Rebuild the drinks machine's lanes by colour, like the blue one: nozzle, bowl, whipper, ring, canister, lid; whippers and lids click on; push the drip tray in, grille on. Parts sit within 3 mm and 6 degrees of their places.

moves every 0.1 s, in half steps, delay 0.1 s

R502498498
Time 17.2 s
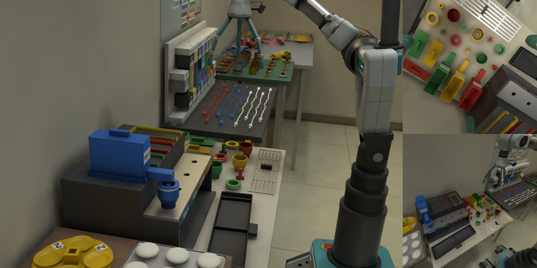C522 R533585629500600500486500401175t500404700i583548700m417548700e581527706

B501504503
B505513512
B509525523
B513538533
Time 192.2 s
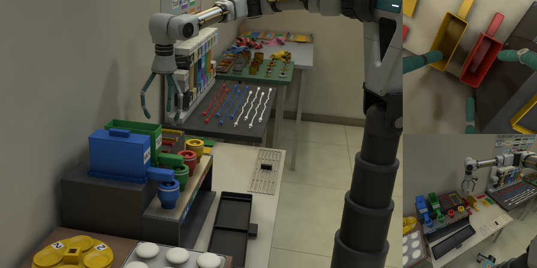C522 R474630614500600500480500402092t500447699i546526699m455527700e549540664

R509604559
R508606529
R504592509
R504564501
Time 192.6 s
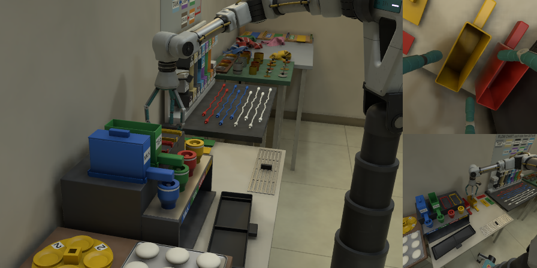C522 R476647624501600499481500402092t500447699i546526699m455526700e552544667

R504534497
R504512499500500502500
hold
hold
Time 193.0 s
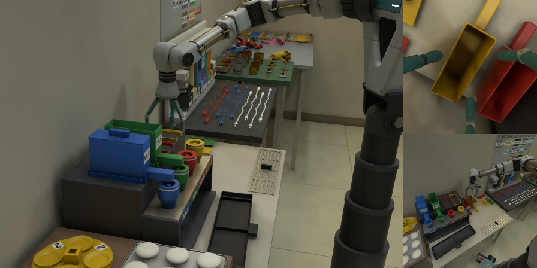C522 R476653625500600500481500402092t500447699i546526699m455526700e552547666

hold
hold
hold
R502496498
R499494496
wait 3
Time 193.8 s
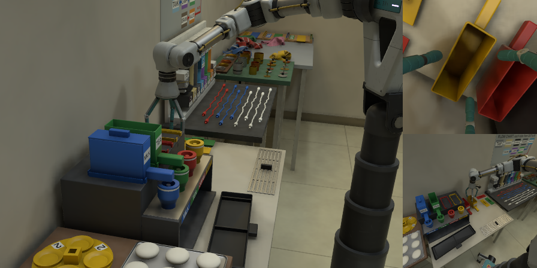C522 R475653624500600500481500402092t500447699i546526699m455526700e552547665

hold
R504508499
R504518499
R504528499
R504530499
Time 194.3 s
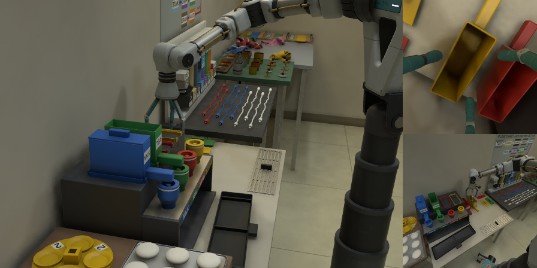C522 R476655624500600500481500402092t500447699i546526699m455526700e552549665

R504528499
R504522497
R504514497
hold
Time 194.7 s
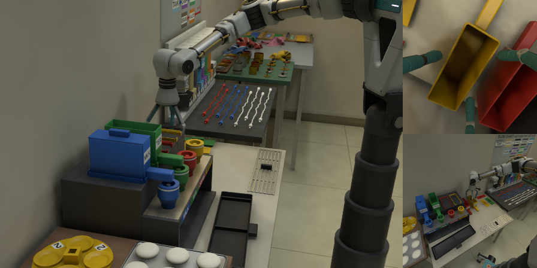C522 R476659624500600500481500402092t500447699i546526699m455526700e551550664

R502500500
hold
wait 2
Rt500506500i495497501m505497500
Rt500511500i490494501m510494500
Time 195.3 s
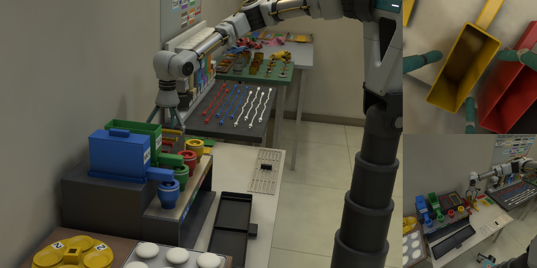C522 R476660624500600500481500402092t500447699i546526699m455526700e551551664

Rt500512500i489494500m510494500
Rt500512500i490494500m510494500
Rt500504499i496497499m505497499
Rt500512498i486490497m515489497
